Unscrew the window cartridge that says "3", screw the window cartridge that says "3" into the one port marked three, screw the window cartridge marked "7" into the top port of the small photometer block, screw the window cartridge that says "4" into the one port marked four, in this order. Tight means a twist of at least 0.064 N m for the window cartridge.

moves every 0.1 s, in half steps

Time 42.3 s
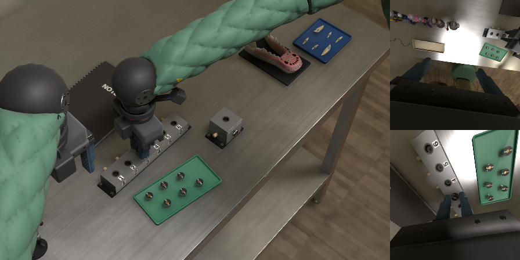C554 R481781440500600500558500418022e596694484 L455717376500600500572500569110e449694255

R503496500500394500500
R504498499500392500500
R503498500500390500500e491538508
R503498500500392500500
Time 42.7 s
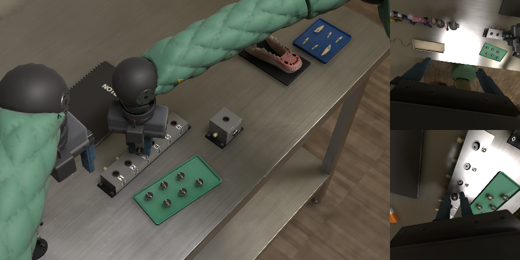C554 R481781440500600500600500498022e597700487 L455716376500600500572500569110e449694255

R501496499500392500500
R501498499500394500500e490534504
R503498500500392500500
R503496500500390500500e491528503
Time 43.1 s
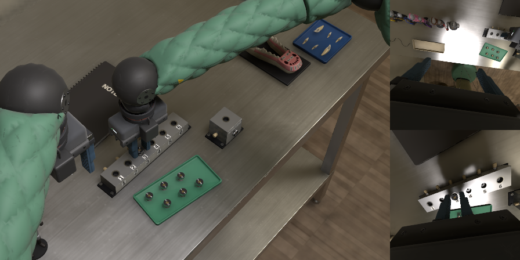C554 R481781440500600500576500565022e597706489 L455717376500600500572500569110e449694255

R503498500500394500500
R503496500500392500500
R503496500500398500478
R503498500500438500500e489514497
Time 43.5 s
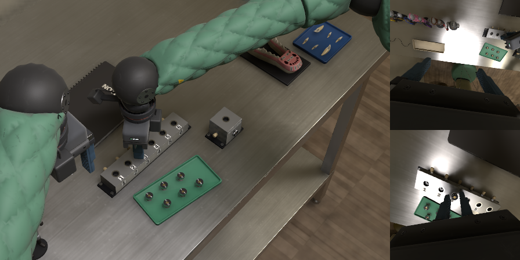C554 R481781440500600500501500600019e597711490 L455716376500600500572500569110e449694255

R503498500500478500500
hold
hold
hold
R503496500500546500500
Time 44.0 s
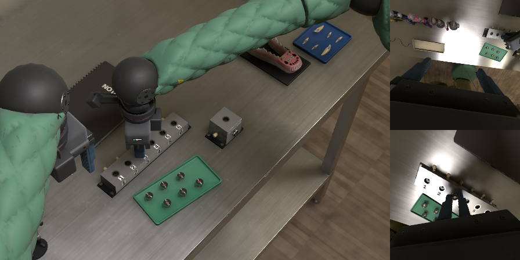C554 R481781440500600500497500600015e597710490 L455716376500600500572500569110e449694255

R503496500500592500500
R503496500500610500500
R503496500500608500500e488486490
R503496500500606500500
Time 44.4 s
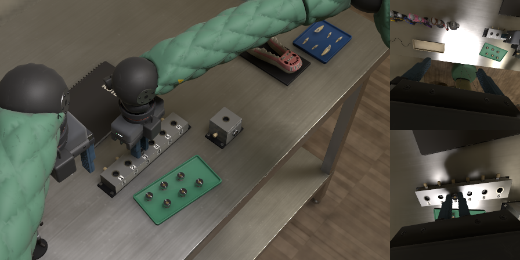C554 R481781440500600500567500575015e597707489 L455716376500600500572500569110e449694255

R503496500501608499500
R503496500501610499500e488480487
R503496500500608500500
R504496502500608500500
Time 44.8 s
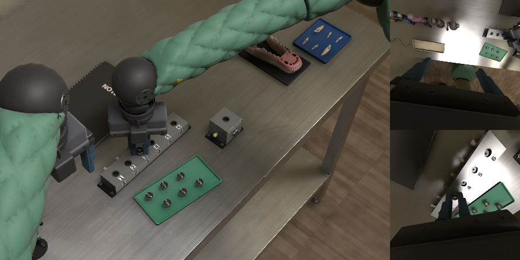C554 R481781440500600500599500511015e597702488 L455717376500600500572500569110e449694255

R504496502500606500500e486478485
R504496502501608499500
R504496502501610499500
R504496502501608499500e486478483
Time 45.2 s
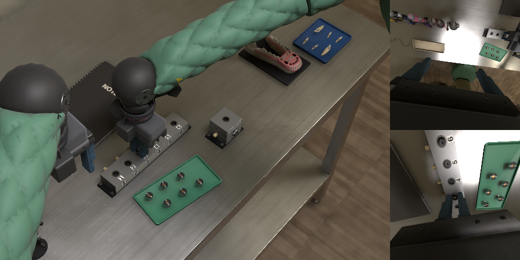C554 R481781440500600500576500435015e596695485 L455716376500600500572500569110e449694255

R504496502501610499500
R504496502501610499500
R504496502500606500500e484474480
R506496500500608500500
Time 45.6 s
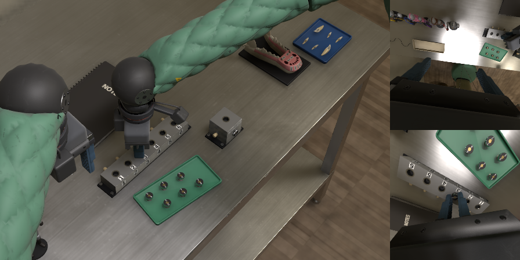C554 R481781440500600499492499400015e596688482 L455716376500600500572500569110e449694255

R506496500501608499500
R506496500501608499500e480468470
R504496499501610499500
R504496499501610499500
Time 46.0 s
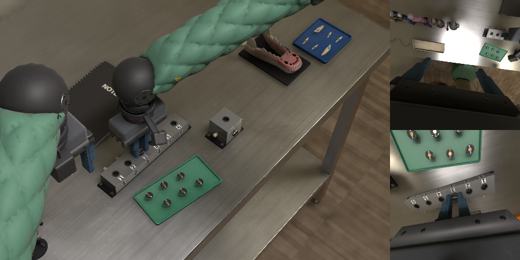C554 R481781440500600500421500439015e594679476 L455717376500600500572500569110e449694255

R504496499500608500500
R504496499500608500500e476468462
R504496499499608499500
R504496499499606499500
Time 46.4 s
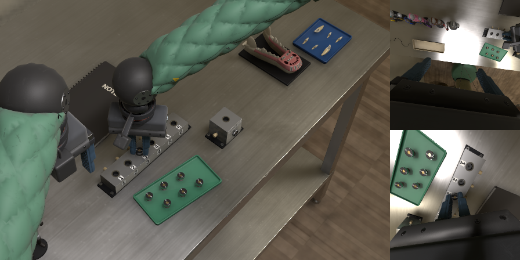C554 R481781440500600500400500507015e592670469 L455716376500600500572500569110e449694255

R503496500501600499510
R503496500501564499507
R503496500500522500500
hold
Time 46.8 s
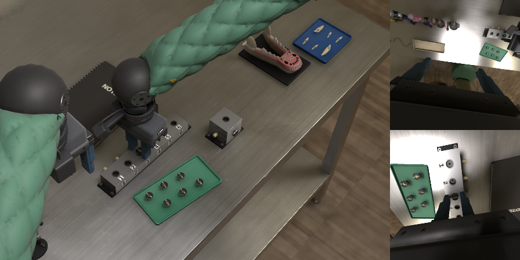C554 R481781440500600500421500561025e590664463 L455716376500600500572500569110e449694255

R503496500500492500500
R504496499500454500500e490530515
R501498499500412500500
R503498500500394500500
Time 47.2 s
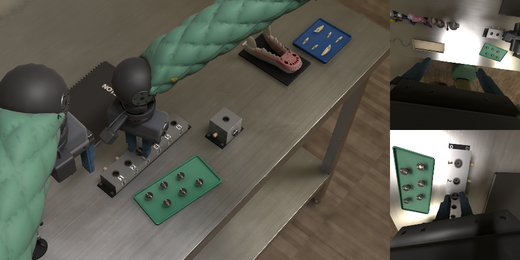C554 R481781440500600500405500530022e592668467 L455716376500600500572500569110e449694255

R503498500500392500500
R504498502500392500500
R503498500500394500500e495554530
R503498500500392500500
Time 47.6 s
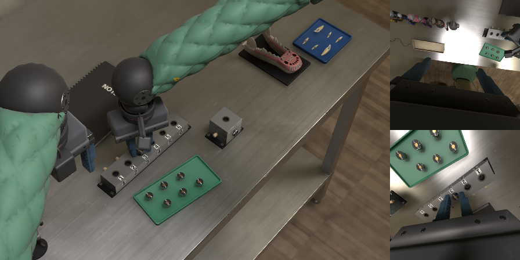C554 R482781440501600500409501460022e594678475 L455716376500600500572500569110e449694255

R501498499500392500500
R503496500499392501500e495550524
R503496500499392501500
R503498500500390500500
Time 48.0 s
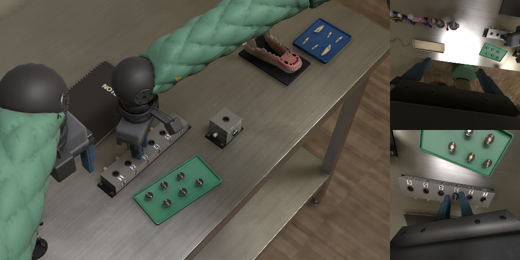C554 R481781440500600500478500403022e595686481 L455716376500600500573500569110e449694255

R503498500500392500500e492548515
R503498500500390500500
R501496499499392501500e493542512
R504498499500392500500
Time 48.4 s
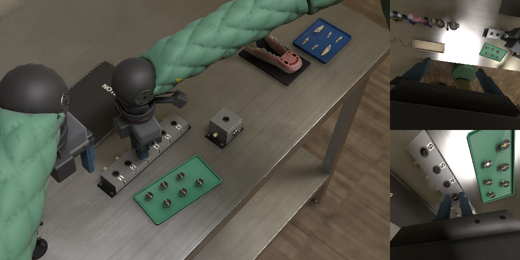C554 R481781440500600500558500419022e596694485 L455716376500600500572500569110e449694255

R503498500500394500500
R503498500500392500500e491540508
R503496500499394501500
R501496499500392500500
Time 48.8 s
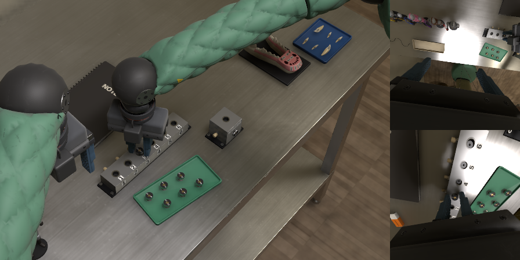C554 R481781440500600500599500487022e597701488 L455717376500600500572500569110e449694255

R503498500500392500500e490532504
R503498497500392500500
R503498500500390500500
R503498500500392500500e489532502
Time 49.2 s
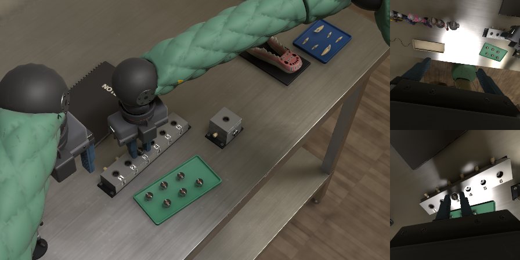C554 R481781440500600500577500564022e597707489 L455716376500600500572500569110e449694255

R503498500500390500500
R501496499500392500500
R503498500500400500478e493526501
R503498500500438500500
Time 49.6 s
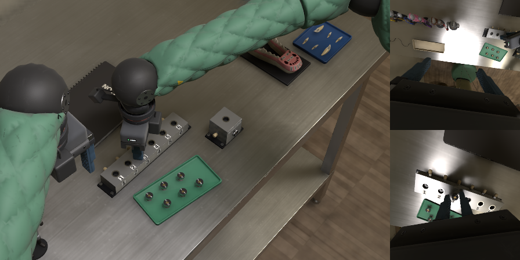C554 R481782440500600500506500600022e597711490 L455717376500600500572500569110e449694255

hold
R503496500
hold
hold
R503496500500546500500
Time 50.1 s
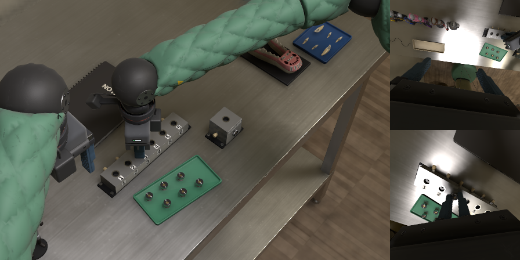C554 R481781440500600500497500600015e597711490 L455716376500600500572500569110e449694255

R503496500500592500500e490492493
R503496500500606500500
R503496500500606500500
R503496500501606501500e490482490
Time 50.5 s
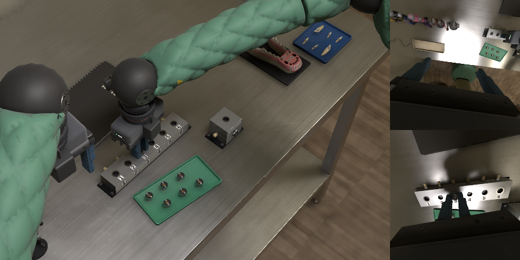C554 R481781440500600500558500581015e597708490 L455716376500600500572500569110e449694255

R503496500501610501500
R503496500500606500500
R503496500500608500500e489484488
R503496500500610500500
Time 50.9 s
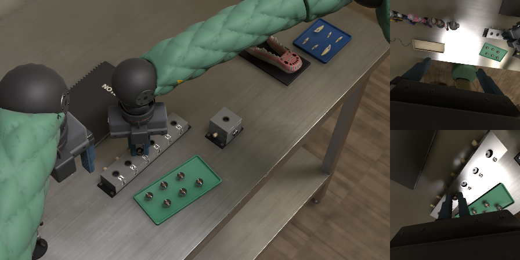C554 R481782440500600500600500502015e596702488 L455717376500600500572500569110e449694255

R504496502500610500500
R504496502500608500500e488480487
R504496502500608500500
R504496502501608499500
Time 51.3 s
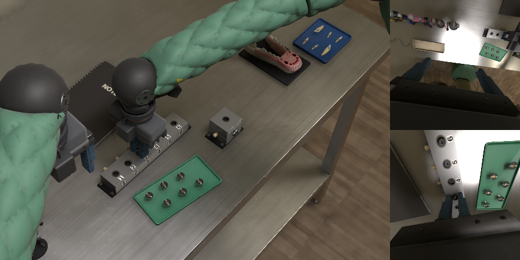C554 R481782440500600499568500427015e596696486 L455716376500600500572500569110e449694255

R504496502501608499500e485476481
R504496502500608500500
R504496502500606500500
R504496502501608499500e481474477
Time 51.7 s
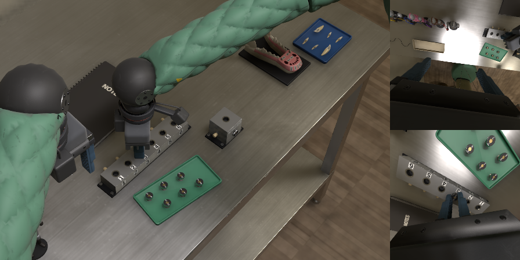C554 R481782440500600499503499400015e596690483 L455717376500600500572500569110e449694255

R504496499501608499500
R504496499500608500500e483468473
R504496499500608500500
R504496499501610499500
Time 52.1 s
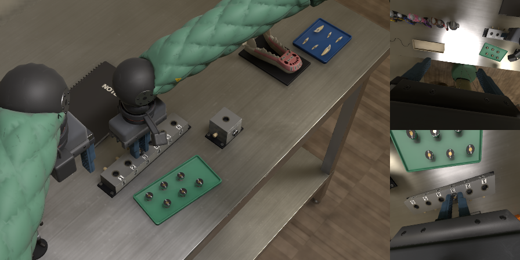C554 R481782440499600500421499439015e594680477 L455717376500600500573500569110e449694255

R504496499500608497500
R504496499499606499500e478468465
R504496499500608500500
R504496499501606499500
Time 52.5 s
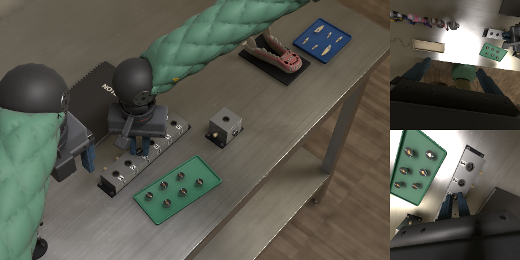C554 R481782440500600500401500517015e592671470 L455716376500600500572500569110e449694255

R503496500501600499510
R503496500500562500507
hold
hold
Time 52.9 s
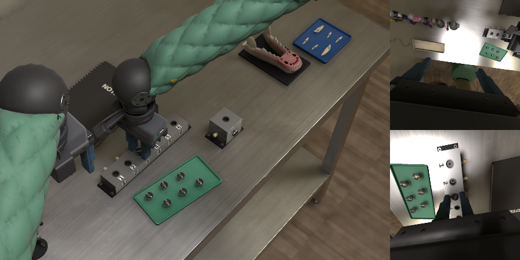C554 R481782440500600500421500561022e591665464 L455716376500600500572500569110e449694255

R503496500500492500500
R503496500500454500500
R503496500500412500500
R503498500500394500500
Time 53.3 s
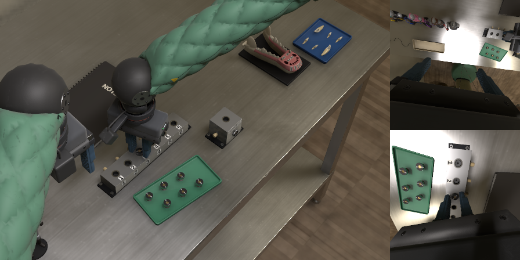C554 R481781440500600500408500540022e592669469 L455716376500600500572500569110e449694255

R503498500500390500500e497556535
R503498497500394500500
R503498497500392500500
R503498500500390500500
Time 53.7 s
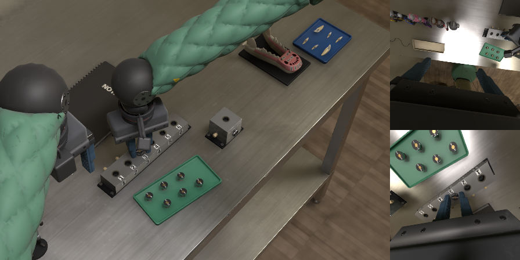C554 R481782440501600500414501450022e594679476 L455716376500600500572500569110e449694255

R503498500499392501500e495550524
R503498500499392501500
R503496500500392500500
R503498500500392500500
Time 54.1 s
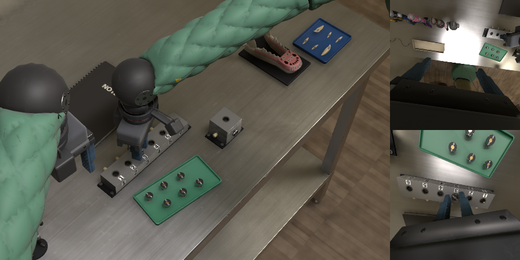C554 R481782440501600500479500402022e595688482 L455716376500600500572500569110e449694255

R503498500499394501500e494542514
R503496500500392500500
R503496497500390500500
R501498499500392500500
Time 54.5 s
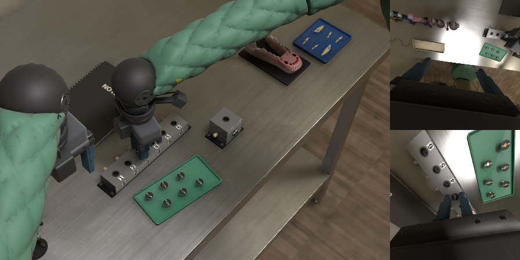C554 R481782440501600500550500413022e596695485 L455716376500600500572500569110e449694255

R503498500500394500500e491538508
R503496500499392501500
R503498500499392501500e493534507
R503498500500392500500
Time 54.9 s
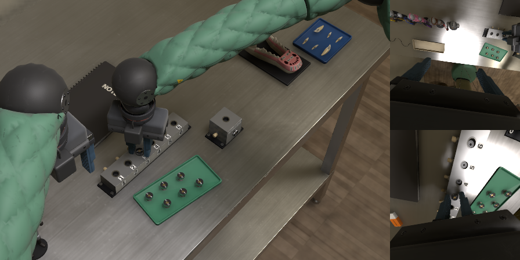C554 R481782440500600500599500489022e597702488 L455716376500600500572500569110e449694255

R501496499500394500500
R503498500500392500500
R503498500500390500500e491530503
R503498500500392500500
